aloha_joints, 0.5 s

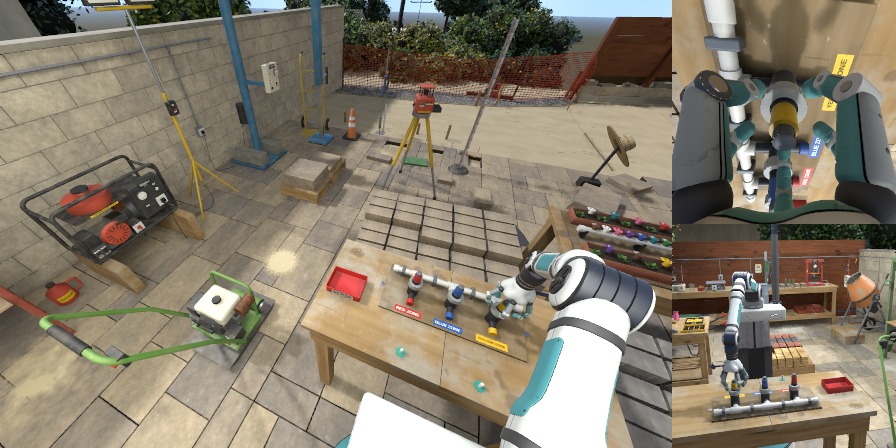R joints 16 64 69 0 47 -146, 693 -185 116, 0 0 -100, -64 77 0, 72, tips 0 -44 146, 42 -14 146, 26 35 146, -26 35 146, -42 -14 147. Torso joints 893. Base. Camera 20 218 982, 67 28 -69, 39 -92 0
[0.285, 1.123, 1.196, 0.000, 0.823, -2.548, 0.45, 0.000, -0.044, 0.146, 0.042, -0.014, 0.146, 0.026, 0.035, 0.146, -0.026, 0.035, 0.146, -0.042, -0.014, 0.147, 0.893, 0.000, 0.000, 0.000]

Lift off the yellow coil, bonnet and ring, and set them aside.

[0.286, 1.120, 1.196, 0.002, 0.827, -1.672, 0.39, 0.000, -0.038, 0.146, 0.035, -0.011, 0.146, 0.022, 0.030, 0.146, -0.022, 0.030, 0.146, -0.035, -0.011, 0.146, 0.893, 0.000, 0.000, 0.000]
